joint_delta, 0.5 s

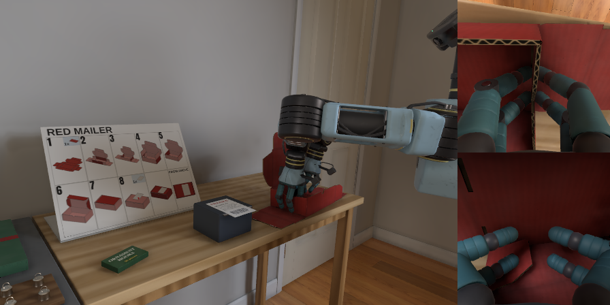R joints 80 29 -90 102 74 -75 -15, 478 -29 27, 18 17 -97, 2 98 17, 30, tips 18 -23 109, 19 23 109, -19 23 109, -19 -25 110. L joints 96 37 -109 107 86 -73 -22, 455 116 19, 9 0 -100, 5 100 0, 0, tips 18 7 131, 19 -8 130, -19 -8 131, -19 7 131. Torso joints 574. Base. Camera 11 989 361, 62 -77 -18, -78 -63 4

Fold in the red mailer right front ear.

R545608542589607431469508t500495503i500505503m500504503r500494503 L491499492499488511504500t501496498i500507498m500506498r500494498 T501 B500500500
